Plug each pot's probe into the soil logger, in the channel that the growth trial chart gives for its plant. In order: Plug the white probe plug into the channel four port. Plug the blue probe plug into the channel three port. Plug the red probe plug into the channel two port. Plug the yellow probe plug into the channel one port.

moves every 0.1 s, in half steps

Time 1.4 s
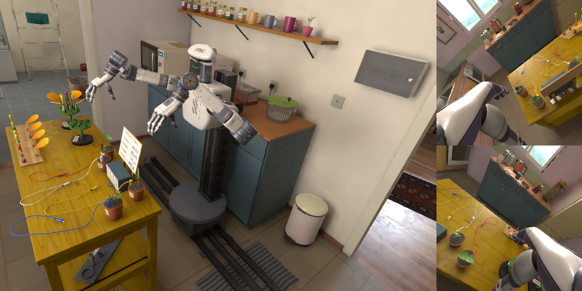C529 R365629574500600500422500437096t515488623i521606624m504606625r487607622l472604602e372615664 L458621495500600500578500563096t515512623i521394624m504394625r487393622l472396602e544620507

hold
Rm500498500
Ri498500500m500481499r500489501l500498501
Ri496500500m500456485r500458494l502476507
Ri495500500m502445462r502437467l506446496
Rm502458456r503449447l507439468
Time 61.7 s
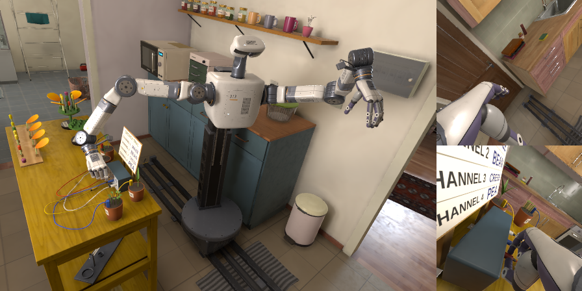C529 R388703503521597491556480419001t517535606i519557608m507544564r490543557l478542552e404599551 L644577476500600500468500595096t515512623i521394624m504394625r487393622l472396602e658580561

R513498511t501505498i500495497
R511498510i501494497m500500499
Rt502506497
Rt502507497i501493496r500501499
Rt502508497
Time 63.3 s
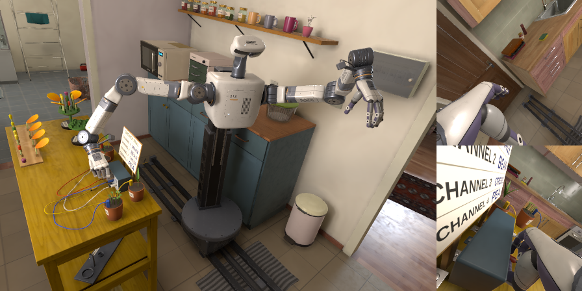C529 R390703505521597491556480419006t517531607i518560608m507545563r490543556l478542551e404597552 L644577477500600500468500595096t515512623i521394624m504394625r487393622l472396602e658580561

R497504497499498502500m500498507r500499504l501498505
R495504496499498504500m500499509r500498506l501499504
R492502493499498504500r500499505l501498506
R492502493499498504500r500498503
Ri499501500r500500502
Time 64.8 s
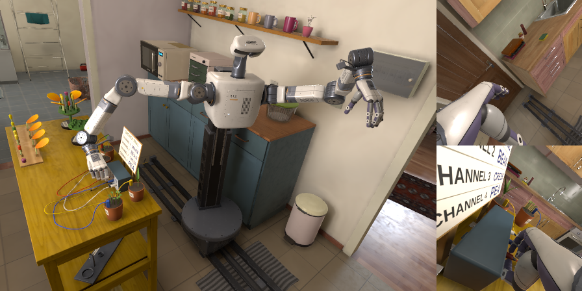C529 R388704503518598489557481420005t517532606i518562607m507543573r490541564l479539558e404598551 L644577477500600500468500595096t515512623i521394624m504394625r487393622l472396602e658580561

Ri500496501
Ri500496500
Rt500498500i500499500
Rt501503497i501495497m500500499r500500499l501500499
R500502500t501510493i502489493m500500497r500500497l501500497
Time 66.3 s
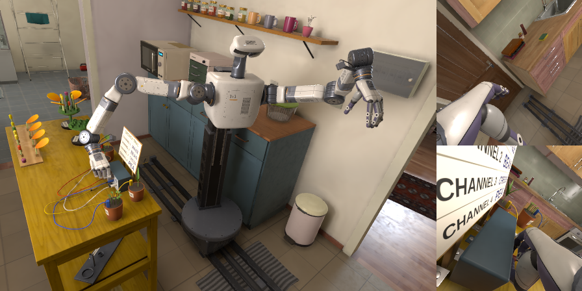C529 R390703505518598489557481420000t514537605i519557607m507543565r490541557l479540552e404596553 L643577476500600500468500595096t515512623i521394624m504394625r487393622l472396602e658580561

Rr499501499l500501499
hold
hold
Rm500501499r500501499
hold
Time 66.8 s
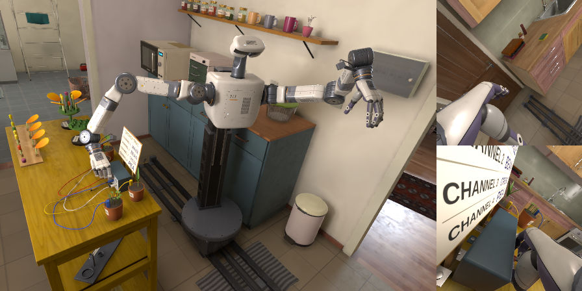C529 R391703505518598489557481420000t515537605i519557607m507545563r490542556l478541551e404596554 L643577476500600500468500595096t515512623i521394624m504394625r487393622l472396602e658580561

R506502502
R501502498
R499502497
R498502495
hold
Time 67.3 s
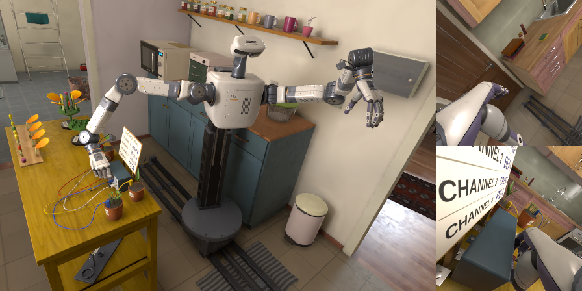C529 R390703505519598490557481420000t517537605i519557607m507545563r490543556l478541551e404597553 L644577477500600500468500595096t515512623i521394624m504394625r487393622l472396602e658580561

hold
R499502497
hold
Rt504512494i503488493
R503502499t502504498i501495498
R504502501t500499500i500501500
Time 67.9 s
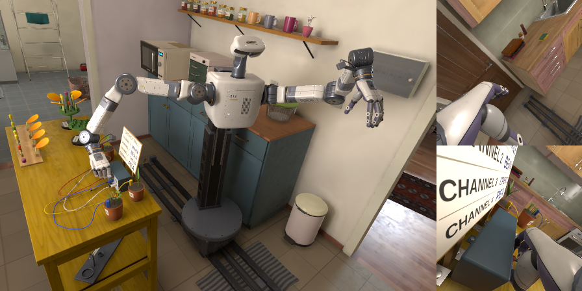C529 R391703505518598489557481421000t516536605i519557607m507545563r490543556l478541551e404597553 L644577477500600500468500595096t515512623i521394624m504394625r487393622l472396602e658580561

Rt500497500i500503500
R499504502t501497501i500503500
R498502499i500502500
R494500498t500499500
R487488493504498506500t500501499
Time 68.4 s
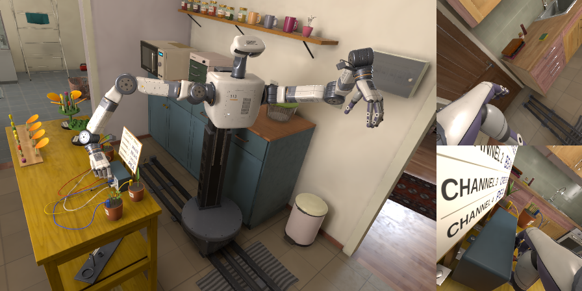C529 R390704505518598490557481420005t517533605i518560607m507545563r490543556l478541551e404597553 L644577477500600500468500595096t515512623i521394624m504394625r487393622l472396602e658580561

R479474488506498513500
R457470489509496518500i499502500m500499502r500499501l500499501
R434480494512494519500t500499501m500499505r500497503l501498503
R420504499513492517500m500499506r500498506l500498505
R423530503511492512500m500500506
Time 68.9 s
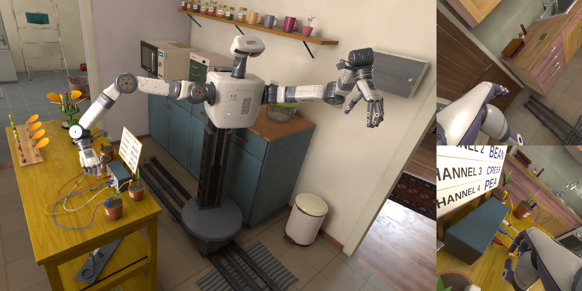C529 R376700504505600499563496422005t517533606i518562607m507544568r490540560l478539555e404596552 L644577477500600500468500595096t515512623i521394624m504394625r487393622l472396602e658580561

R444548497508486507500t501499501m499500506r500500503
R471550486505480504500m499500505r500500502l501500502
R498534476503478503500m500499503r500500502
R512514470501478503500m500500502r500500502l501500502
R520500467499478502500r500500502l500500502
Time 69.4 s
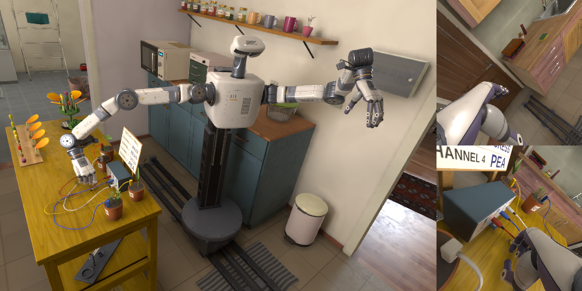C529 R372708500502600503575500434006t518532606i518563608m506543574r490540564l479539558e406612544 L644577477500600500468500595096t515512623i521394624m504394625r487393622l472396602e658580561

R522500467500478500500r500500502
R520498467500480500500r500500502
R520500467500482500500
R519498469500482500500
R518500472500484500500i500499501
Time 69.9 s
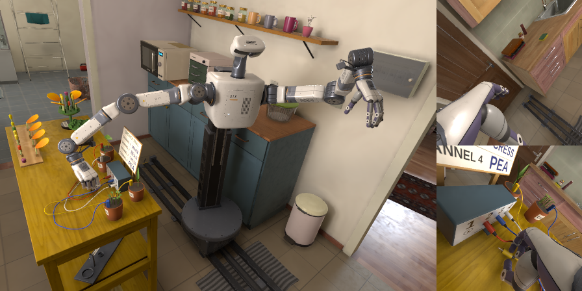C529 R377708492502600503585500447006t518532606i518562607m506544574r490540566l478539559e408617541 L644577477500600500468500595096t515512623i521394624m504394625r487393622l472396602e658580561

R510498482500490500500
hold
R501500498500498500500
hold
Ri500501500
R500500500500502500500t500497500i500505499
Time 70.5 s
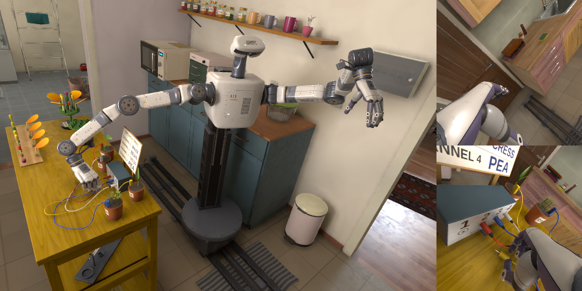C529 R378708490501600503587500450006t518532606i518561608m506544574r490540566l478539559e409619539 L644577477500600500468500595096t515512623i521394624m504394625r487393622l472396602e658580561

Ri499505499
R500506500500502500500i499505499
R502516501
R502522501
R500520500
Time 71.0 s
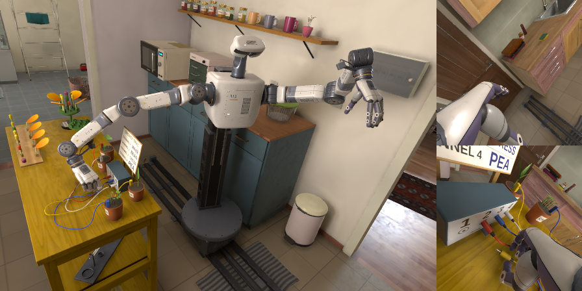C529 R378710491501600503586500449011t518529606i517567607m506544574r490540566l478539559e409620538 L644577477500600500468500595096t515512623i521394624m504394625r487393622l472396602e658580561

R501512498i500501501
R501506498
Ri500500501
Ri499500501
hold
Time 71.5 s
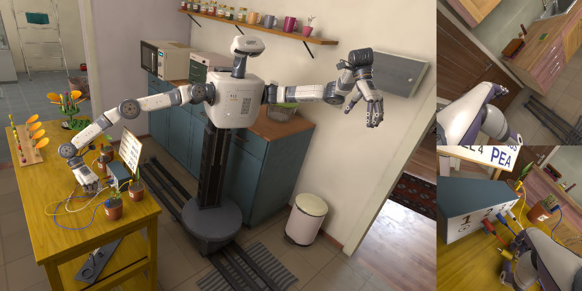C529 R378711490502600503586500449011t518529606i518566607m506544574r490540566l478539559e410622538 L644577477500600500468500595096t515512623i521394624m504394625r487393622l472396602e658580561

Ri499500501
R498502499t500504500i500496501
hold
Rt500504500i501495500
Ri501495500
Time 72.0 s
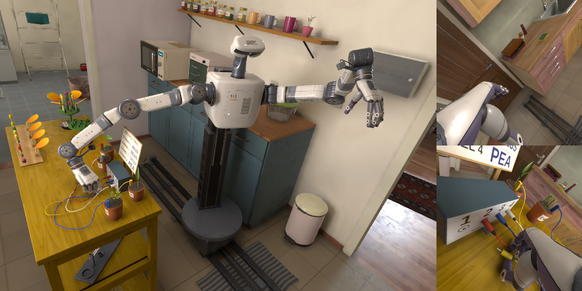C529 R378711490502600503586500449006t518532607i518562608m506544574r490540566l478539559e410622538 L644577477500600500468500595096t515512623i521394624m504394625r487393622l472396602e658580561

Rt500502500i501495500
Ri501495500
Rt500502500i500495500
Rt500499499i500498499
Rt500503498i500495498m500500498r500500498l501500499
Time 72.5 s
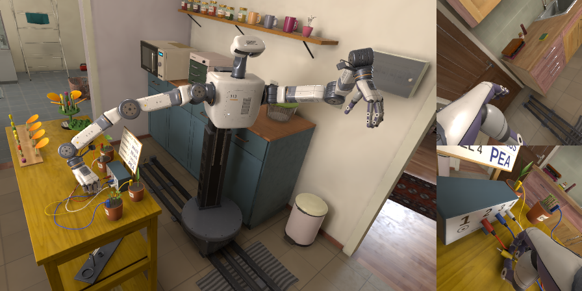C529 R378711490502600503586500449002t518534607i518558608m506544574r490540566l478539559e410622538 L644577477500600500468500595096t515512623i521394624m504394625r487393622l472396602e658580561

Rt500507496i501493496m500500497r500500497l501500497
Rt501508496i502492496m500500497
R499500502m500500497r500500497
R499496502500502500500t501507497m500500497r500500497l501501498
R494496511498508499500m500500497l501501498
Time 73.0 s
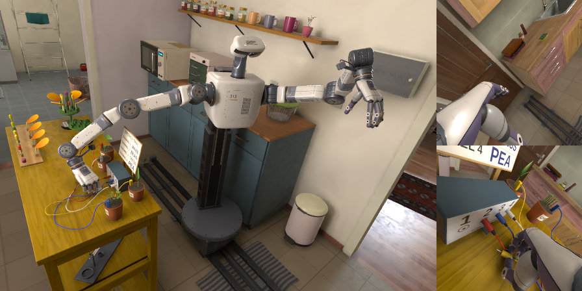C529 R378711490502600503586500449000t518535606i520556607m506544570r490540562l479539556e410622538 L644577477500600500468500595096t515512623i521394624m504394625r487393622l472396602e658580561

R489494519499514497500m500500497r500500497l500501498
R481492531499522497500
R479492535497526497500i500492496m500500497r500501497l500500498
R480488540497530497500
R486484540498530495500t501508496m500500497r500501498l500501498
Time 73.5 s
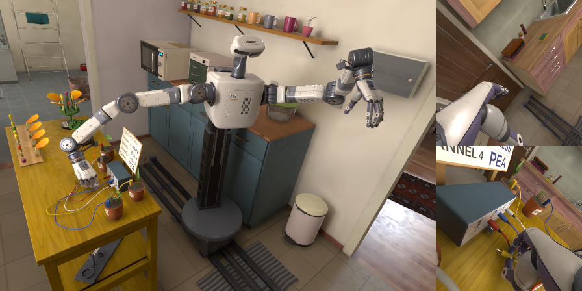C529 R374710497504600500575497434000t517535606i519556608m506544565r490541558l479540553e407615543 L644577477500600500468500595096t515512623i521394624m504394625r487393622l472396602e658580561

R496476541498528495500
R509470541495526496500
R520472539497520497500t501508497m500501499r499501499l500501499
R525482532499514497500
R521492520
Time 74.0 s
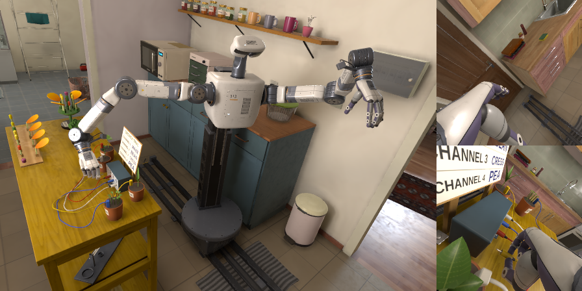C529 R377704506507600497561493421000t517535606i519556608m506545563r490542556l478542551e405599549 L644577477500600500468500595096t515512623i521394624m504394625r487393622l472396602e658580561

Rr500502499
hold
hold
hold
R505498504500502500500
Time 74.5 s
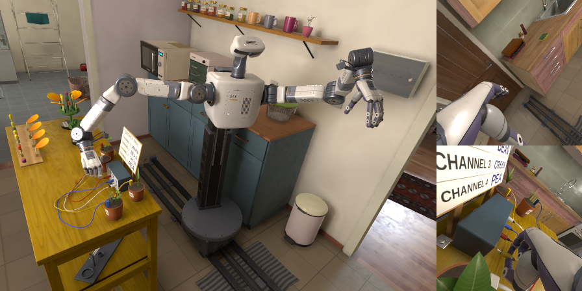C529 R378704507508600497560493420001t517535606i519556608m506545563r490543556l478542551e404598550 L644577477500600500468500595096t515512623i521394624m504394625r487393622l472396602e658580561

R510498508
R513498511501502498500
R511500510
R512500508
R510500508
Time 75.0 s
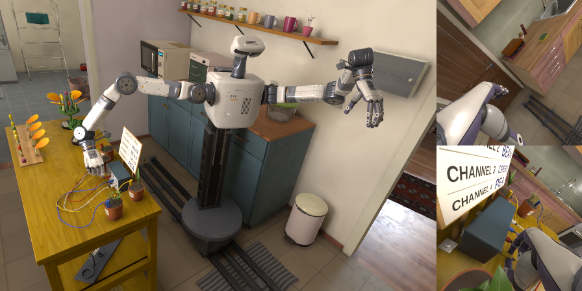C529 R381703509508600497559493420001t517535606i519556608m506545563r490543556l478542551e405595551 L644577477500600500468500595096t515512623i521394624m504394625r487393622l472396602e658580561

hold
hold
hold
R503500503t502512493i502488493r500500501
R507500505t503516490i504484490
R508500507e500492513
